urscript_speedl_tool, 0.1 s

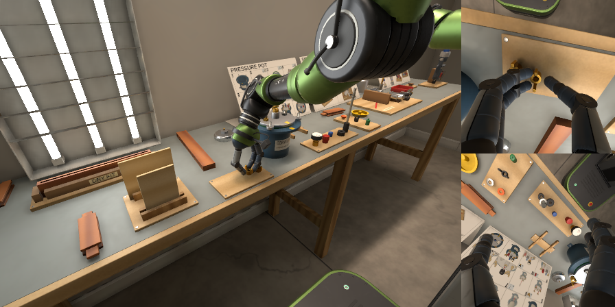R 446 186 902, 0 100 0, -15 0 -99, 126, tips 0 -80 142, 12 79 144, -12 79 144. L 40 396 591, 5 100 4, -79 6 -62, 18, tips 0 18 145, 12 -17 147, -12 -17 147. Base. Camera 428, -2 50 87, 100 4 0

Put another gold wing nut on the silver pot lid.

speedl(in_tool([0.000, 0.000, 0.000, 0.00, 0.00, 0.00]), a=5) # right
rq_move(0) # right
set_thumb([0.000, 0.000, 0.000]) # right
set_index([0.000, 0.000, 0.000]) # right
set_middle([0.000, 0.000, 0.000]) # right
speedl(in_tool([0.000, 0.001, 0.012, 0.00, 0.00, 0.00]), a=5) # left
rq_move(235) # left
set_thumb([0.000, -0.025, 0.000]) # left
set_index([0.000, 0.026, 0.000]) # left
set_middle([0.000, 0.025, 0.000]) # left
set_base([0.000, 0.000, 0.00])
